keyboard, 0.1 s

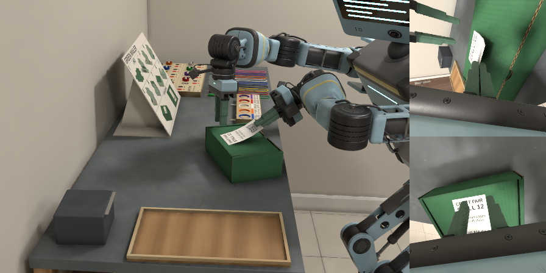R 57 530 1393, -2 99 -11, -29 10 95, 32. L 169 543 1393, -82 51 -26, 49 86 15, 0. Base. Camera 665, 1 39 92, 100 -2 0

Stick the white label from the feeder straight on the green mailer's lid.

R> d5 f9 s6 i2 L> d1 f5 w1 x1
